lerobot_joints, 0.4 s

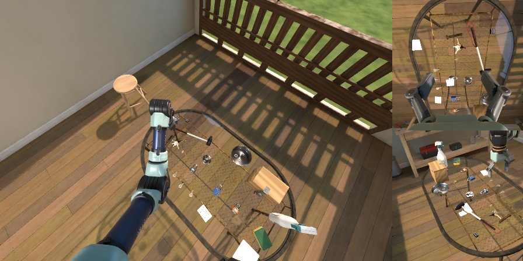R joints -54 21 95 3 -113 130, 264 380 313, 0 7 -100, 96 27 2, 96. Torso joints 440. Base. Camera 231 50 978, 21 34 -92, 85 -53 0
{"j1.pos": -54.0, "j2.pos": 21.1, "j3.pos": 95.2, "j4.pos": 2.6, "j5.pos": -113.1, "j6.pos": 129.6, "grip.pos": 100, "t1.pos": 439.8, "forward.pos": 0.0, "left.pos": 0.0, "turn_left.pos": 0.0}

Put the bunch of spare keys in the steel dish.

{"j1.pos": -54.2, "j2.pos": 21.0, "j3.pos": 94.9, "j4.pos": 2.2, "j5.pos": -112.8, "j6.pos": 127.1, "grip.pos": 100, "t1.pos": 439.8, "forward.pos": -0.4, "left.pos": 0.3, "turn_left.pos": 0.0}
